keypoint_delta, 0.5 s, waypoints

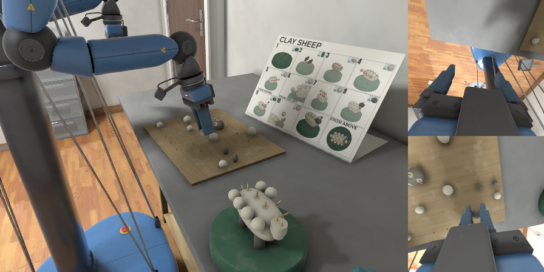R -8 366 736, 23 97 -7, 43 -16 -89, 20. L -326 253 1091, -7 100 -2, 39 0 -92, 94. Base. Camera 454, -2 47 88, 100 4 0

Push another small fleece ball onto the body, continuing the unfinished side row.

R617486383458486397425482432 L500500500 B500500500
